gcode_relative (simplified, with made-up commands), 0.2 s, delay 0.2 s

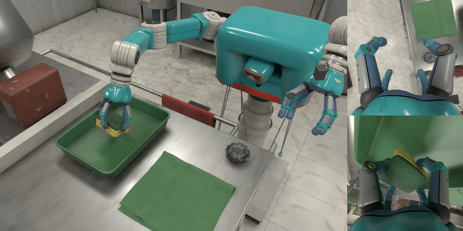R 729 -249 73, 45 2 -89, -1 100 2, 66, tips 0 -41 123, 38 0 123, 0 39 123, -30 0 123. L 598 243 226, 57 -10 -82, 44 -80 40, 96, tips 0 54 123, 55 0 123, 0 -55 123, -55 0 123. Camera 1172 270 672, -63 -42 -65, -55 83 0

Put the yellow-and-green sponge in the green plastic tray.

T1 G91 G1 X1.8 Y0.6 Z-17.2 A-0.4 B-0.2 C0.1 S55.1
T1 M100 (index) 1.7 0.0 0.2
T1 M100 (middle) 0.0 1.5 1.1
T1 M100 (ring) -1.0 0.0 0.1
T2 G91 G1 X0.0 Y0.0 Z0.0 A0.0 B0.0 C0.0 S95.8
